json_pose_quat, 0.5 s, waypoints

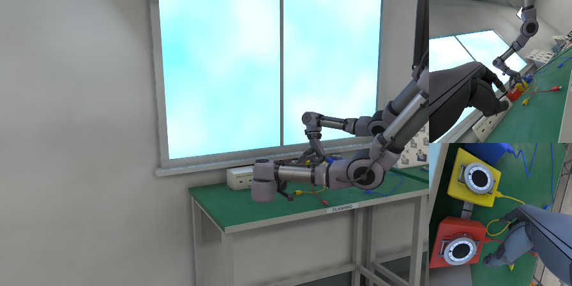R 512 -460 66, 48 45 -76, -80 -13 -58, 54, tips 21 0 125, 25 101 126, 5 37 73, -11 35 66, -26 34 60. L 511 -83 115, 6 -79 -62, 11 62 -78, 9, tips 15 -29 124, 22 -63 126, 5 -43 74, -11 -40 66, -27 -38 60. Base. Camera 163 1229 555, 43 -88 -21, -90 -43 -4
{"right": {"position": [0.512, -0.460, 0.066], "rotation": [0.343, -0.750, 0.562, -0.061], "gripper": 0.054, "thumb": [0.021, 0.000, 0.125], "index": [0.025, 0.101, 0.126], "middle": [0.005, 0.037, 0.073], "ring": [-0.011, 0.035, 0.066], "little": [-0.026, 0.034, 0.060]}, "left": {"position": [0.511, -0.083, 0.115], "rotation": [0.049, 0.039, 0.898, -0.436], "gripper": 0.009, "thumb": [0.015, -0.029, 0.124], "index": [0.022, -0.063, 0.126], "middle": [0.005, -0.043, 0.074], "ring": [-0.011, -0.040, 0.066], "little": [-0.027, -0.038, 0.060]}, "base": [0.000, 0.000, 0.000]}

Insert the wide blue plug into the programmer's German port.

{"right": {"gripper": 0.000, "thumb": [0.024, 0.057, 0.116], "index": [0.025, 0.102, 0.125], "middle": [0.005, 0.037, 0.072], "ring": [-0.011, 0.033, 0.067], "little": [-0.026, 0.032, 0.061]}, "left": {"thumb": [0.014, -0.029, 0.124], "middle": [0.005, -0.043, 0.073], "little": [-0.027, -0.037, 0.059]}}
